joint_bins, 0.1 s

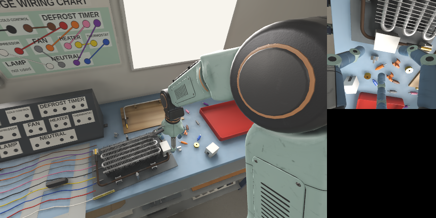R joints -5 12 115 -2 43 20, 400 37 77, 0 -1 -100, 97 -24 0, 74, tips 0 -45 147, 40 22 146, -39 22 147. Torso joints 210. Base. Camera 54 185 633, 69 -22 -69, -30 -95 0

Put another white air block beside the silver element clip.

125 129 126 127 128 142 133 128 128 128 128 128 128 128 128 128 128 128 128 128
